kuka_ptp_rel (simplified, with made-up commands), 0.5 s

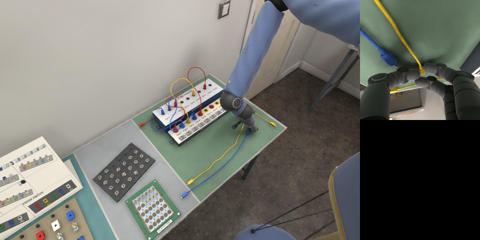R joints 79 68 -137 119 -76 -35 -160, 292 -619 13, -25 -47 -85, 68 -71 19, 0, tips 0 -11 159, 15 16 163, -15 -1 156. Torso joints 883. Base. Camera 494 119 921, 15 -60 -79, -98 -20 -4

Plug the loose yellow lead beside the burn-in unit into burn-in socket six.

PTP_REL {A1 7.94, A2 11.30, A3 3.52, A4 10.08, A5 -5.72, A6 -4.47, A7 7.15}
